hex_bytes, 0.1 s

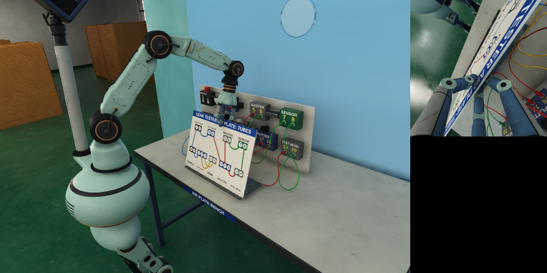R 46 464 1150, -25 95 -20, 74 32 59, 0, tips 0 -9 145, 4 3 146, -5 3 146. Base. Camera 738, -3 41 91, 100 7 0

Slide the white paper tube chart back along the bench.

80682A7EE8008008009EA800800800800800800800800800800800800
